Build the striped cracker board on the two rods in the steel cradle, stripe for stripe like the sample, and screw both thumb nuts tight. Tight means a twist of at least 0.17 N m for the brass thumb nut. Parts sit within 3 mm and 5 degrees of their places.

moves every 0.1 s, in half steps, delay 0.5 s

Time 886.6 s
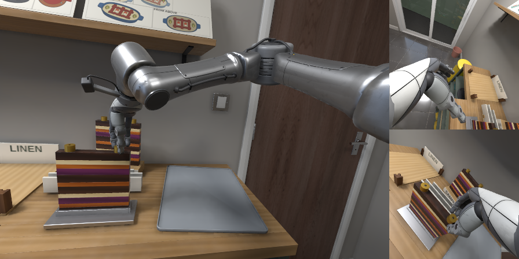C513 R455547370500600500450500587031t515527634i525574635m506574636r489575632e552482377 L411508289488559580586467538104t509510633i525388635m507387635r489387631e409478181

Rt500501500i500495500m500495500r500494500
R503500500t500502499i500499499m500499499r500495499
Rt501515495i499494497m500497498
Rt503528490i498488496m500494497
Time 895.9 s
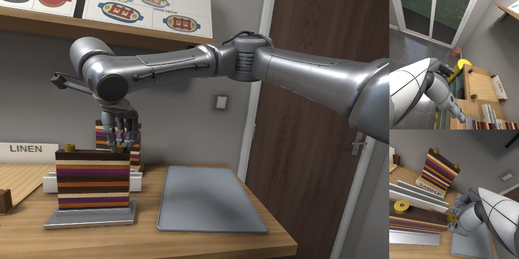C513 R454547370500600500514500599029t515528634i526572635m506574636r489569631e535482370 L410508289488559580586467538104t509510633i525388635m507387635r489387631e409478181

R503480500500490500500t500498500i500502500m500502499r500503500
R499462499500480500500
R484458497500470500500
R467470492500466500500t500499500
R448484489500464500500
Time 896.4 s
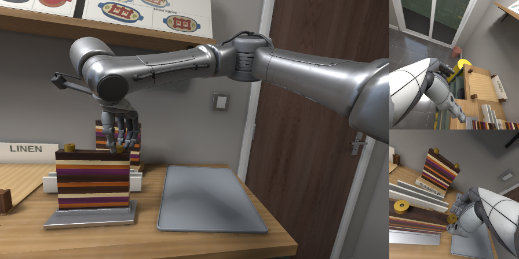C513 R454547370500600500514500599031t515527634i525574635m506575636r489574631e535482370 L410508289488559580586467538104t509510633i525388635m507387635r489387631e409478181

R437494487500464503500e471506487
R433500485500462503500e469508486
R433500485500462503500
R433500485499464501500
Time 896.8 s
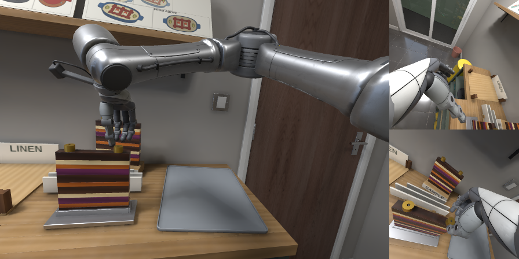C513 R451540369501600500495500600035t514525634i525576635m506577635r489577631e537479370 L410508289488559580586467538104t509510633i525388635m507387635r489387631e409478181

R437500487500466503500
R453510490500474503500
R470520492500482503500
R487532496
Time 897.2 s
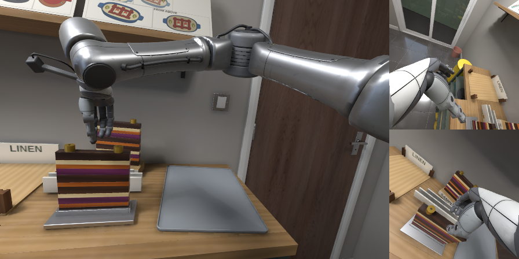C513 R438540367501600500472500596035t514525634i525576635m506577635r489577631e533480368 L410508289488559580586467538104t509510633i525388635m507387635r489387631e409478181

R499536499
R506524500
hold
R503498500
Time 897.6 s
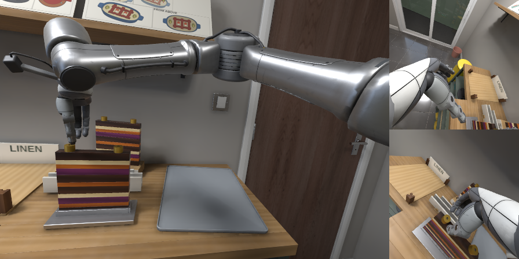C513 R425542364501600500451500587035t514525634i525576635m506577635r489577631e525484365 L410508289488559580586467538104t509510633i525388635m507387635r489387631e409478181

hold
R503498500
hold
Rt500502500i500499500m500499500r500499500
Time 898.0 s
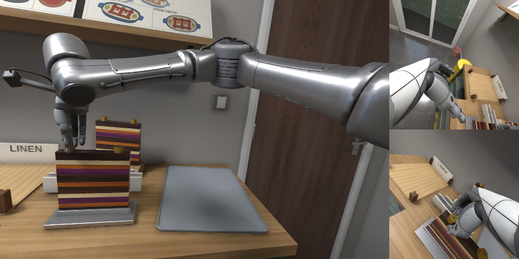C513 R425547364500600500450500587035t514525634i525576635m506577635r489577631e525487366 L410508289488559580586467538104t509510633i525388635m507387635r489387631e409478181

Rt501505500i500496500m500496500r500495500
hold
Rt501504500i500496500m500496500r500495500
Rt501504500i500496500m500496500r500495500
Ri500496500m500496500
Rt500503500i500496500m500496500r500495500
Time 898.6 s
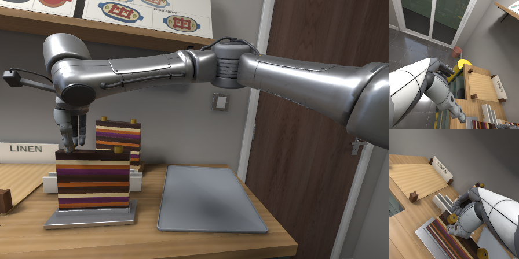C513 R425547364500600500451500587032t515527634i525575635m506575635r489576631e525487366 L410508289488559580586467538104t509510633i525388635m507387635r489387631e409478181

Rt501503500i500496500m500496500r500495500
Rt500499500i499500500m500496500r500495500
Ri500501500m500496500r500495500
Rt501506499i499496499m500499500r500498500
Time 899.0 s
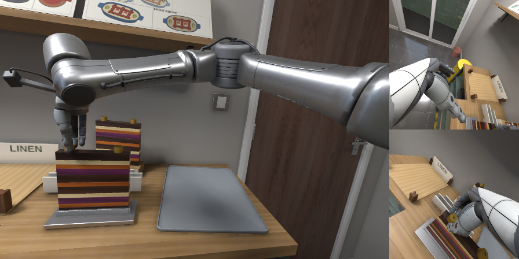C513 R425547364500600500451500587021t516532634i525570635m506570635r489569631e525487366 L410508289488559580586467538104t509510633i525388635m507387635r489387631e409478181

Rt502519494i499489497m500496498r500499500
Rt503531488i498482494m500493496
Rt504533486i498480492m500491495
R503498500500504500500t503531487m500490496
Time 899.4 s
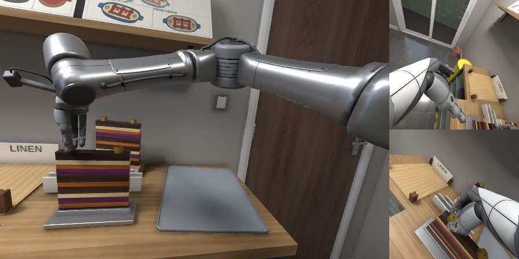C513 R425547364500600500451500587020t515532634i525569635m506566635r489563631e525487366 L410508289488559580586467538104t509510633i525388635m507387635r489387631e409478181

R503498500500536500500t502523491i498485495m500492497e467496476
R500498500500570500500t502521493i498487496m500493498
R500498497500588500500t502524491i497485495m500492497
R501498499501586499500t502520493i498488496m500493497e424510435
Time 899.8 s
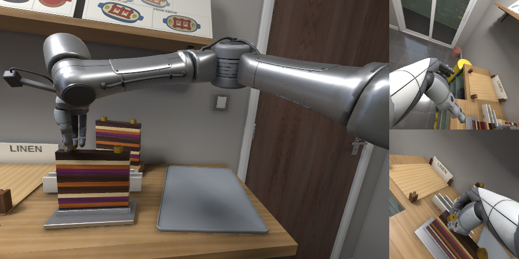C513 R425547364500600500451500587015t516535634i525567635m506566635r489562631e525487366 L410508289488559580586467537104t509510633i525388635m507387635r489387631e409478181

R504498498501558499500t500507498i499497499m500497499
Rt500499500i501502500m499500500
Rr500501500
Rt500499500i500503500m500500499r500502500
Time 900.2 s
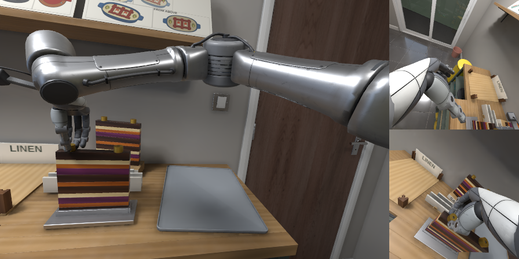C513 R425547364499600500481500598015t516535634i526566635m507567635r489562631e520487362 L410508289488559580586467538104t509510633i525388635m507387635r489387631e409478181

Rm500501500
Rt500498500i500504500m500503500r500504500
Rt499496499i500504500m500505500r500504500
hold
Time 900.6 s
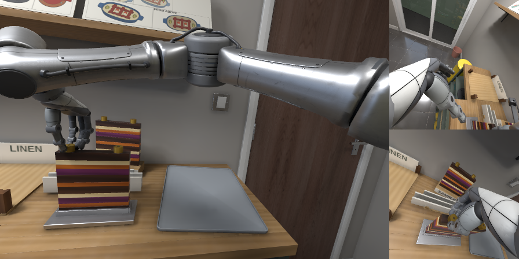C513 R425547364500600500514500599017t516534634i526566635m506568636r489562631e510487354 L410508289488559580586467538104t509510633i525388635m507387635r489387631e409478181

Rt500497500m500502500r500504500
R504498501500494500500r500506500
R504498501500464500500m500499500r500505500
R504498501500430500500t500500501i499500500
